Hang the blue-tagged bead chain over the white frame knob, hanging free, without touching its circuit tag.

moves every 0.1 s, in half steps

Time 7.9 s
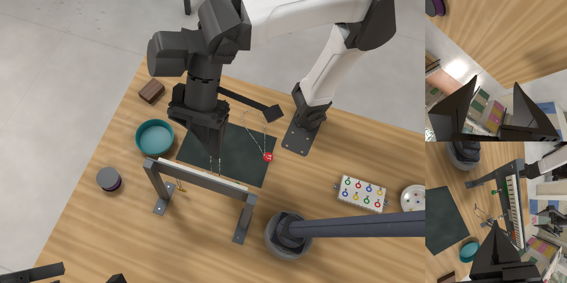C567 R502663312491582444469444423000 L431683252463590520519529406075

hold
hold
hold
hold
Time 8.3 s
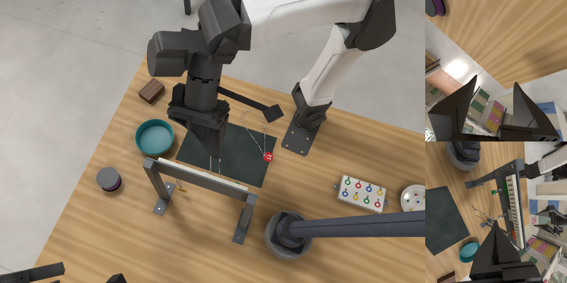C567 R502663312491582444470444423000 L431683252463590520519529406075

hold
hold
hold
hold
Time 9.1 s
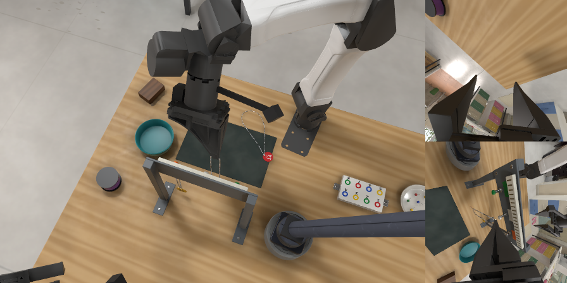C567 R502663312491582444470444423000 L431683252463590520519529406075

hold
hold
hold
hold
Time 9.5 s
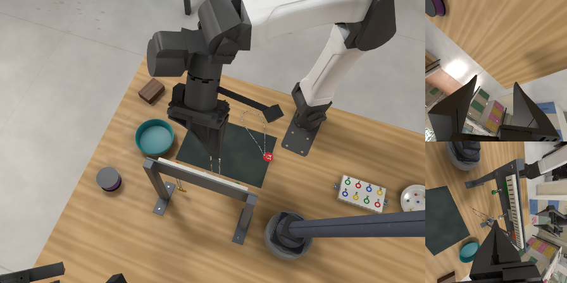C567 R502663312491582444470444423000 L431683252463590520519529406075

hold
hold
hold
hold
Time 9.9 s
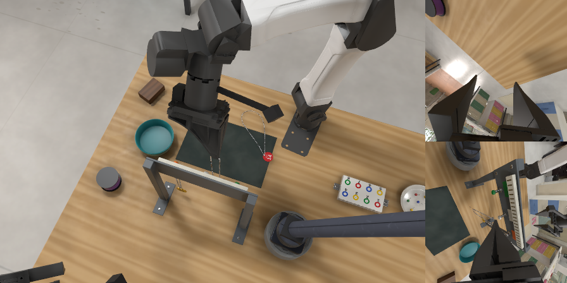C567 R502663312491582444470444423000 L431683252463590520519529406075

hold
R493500495
R488504492
R483508486500500500500
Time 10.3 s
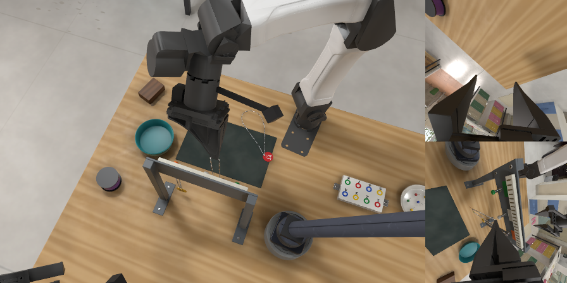C567 R501663311491582444470444423000 L431683252463590520519529406075

R480510483
R480508480
R482504479
R483502478
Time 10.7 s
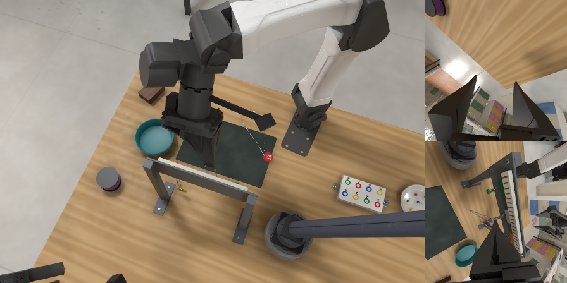C567 R499665308492582444469444423000 L431683252463590520519529406075

R485504479
R486506481
R488508484
R491506487
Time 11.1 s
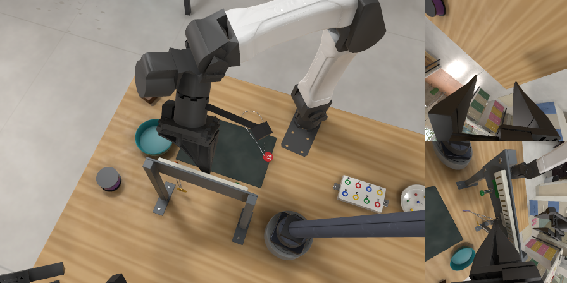C567 R497666305491582444469444423000 L431683252463590520519529406075

hold
hold
R496506498
hold
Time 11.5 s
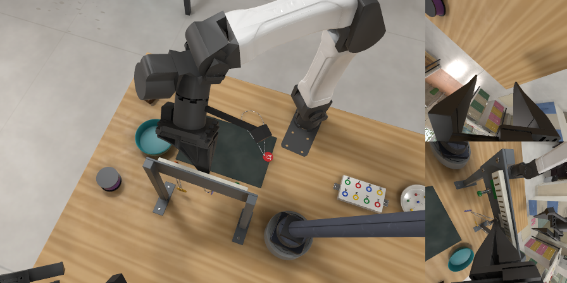C567 R497666304491582444470444423000 L431683252463590520519529406075

hold
hold
hold
hold
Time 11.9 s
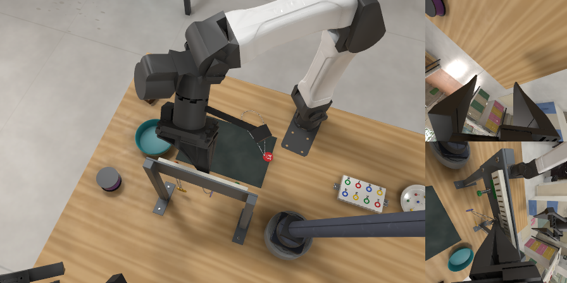C567 R497666304491582444470444423000 L431683252463590520519529406075

hold
hold
hold
R496506498502500499510
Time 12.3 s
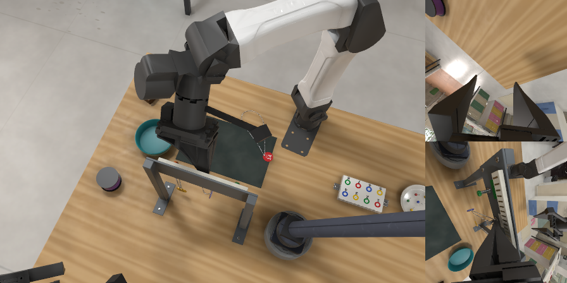C567 R497666304491582444470444423000 L431683252463590520519529406075

hold
hold
hold
hold
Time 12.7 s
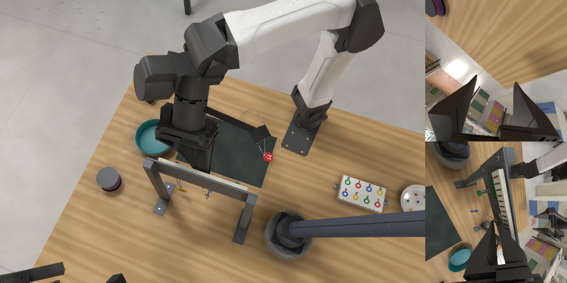C567 R496666304491582444470444423010 L431683252463590520519529406075

R499500498
R499498498
R501490507
R504478517500500500540
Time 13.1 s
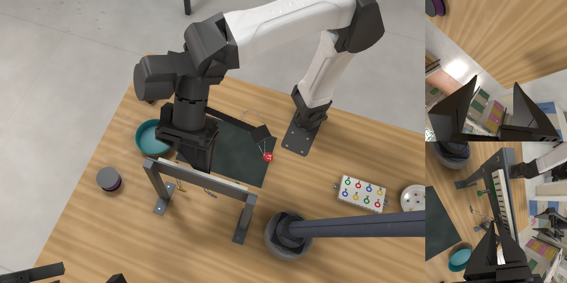C567 R497666304491582444469444423010 L431683252463590520519529406075

R511470531501500502540
R515466545498502504540
R518456558494502511539
R522452571492500515500
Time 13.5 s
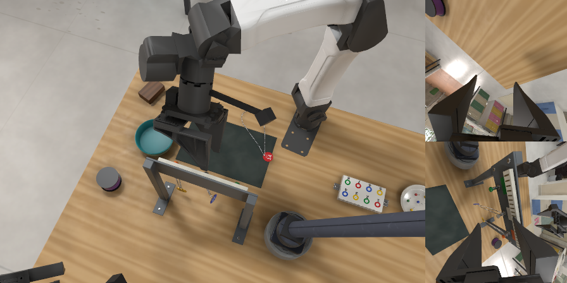C567 R499662313491583445468445423075 L431683252463590520519529406075

R525460568494498511500
R523472557
R516480537495498504500
hold
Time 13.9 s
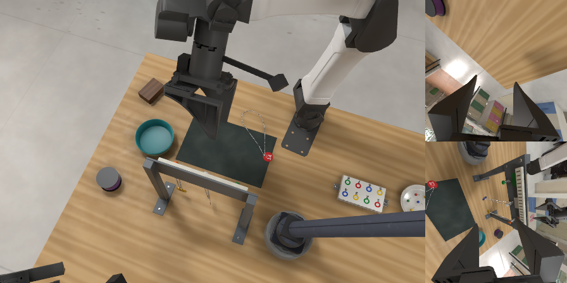C567 R503658324488581443471442423075 L431683252463590520519529406075

hold
hold
hold
hold
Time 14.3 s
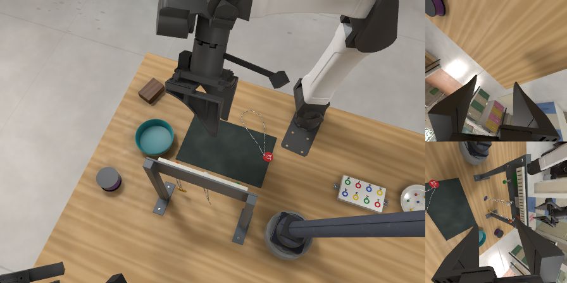C567 R503658325488581443471442424075 L431683252463590520519529406075

hold
hold
hold
hold
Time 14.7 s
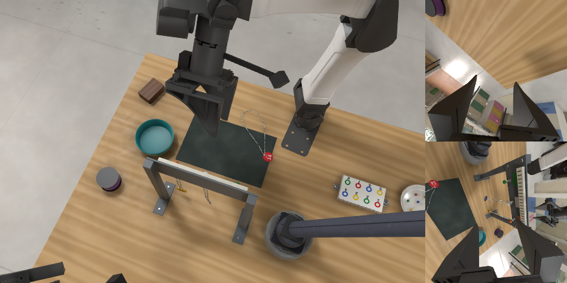C567 R503658325488581443471442424075 L431683252463590520519529406075

hold
hold
hold
hold
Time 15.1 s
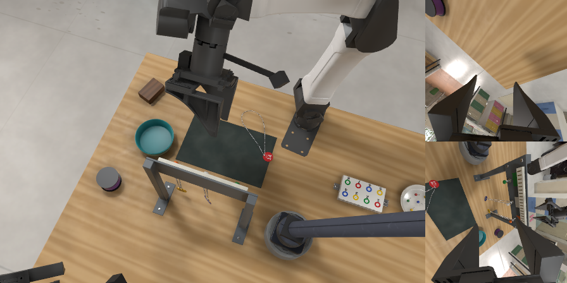C567 R503658325488581443471442424075 L431683252463590520519529406075

hold
hold
hold
hold
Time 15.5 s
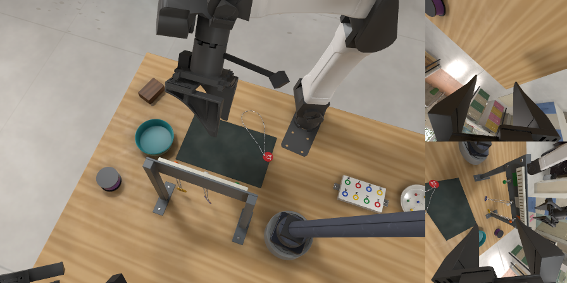C567 R503658325488581443471442424075 L431683252463590520519529406075

hold
hold
hold
hold
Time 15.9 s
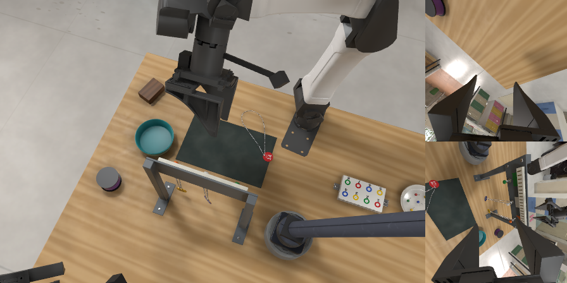C567 R503658325488581443471442424075 L431683252463590520519529406075

done
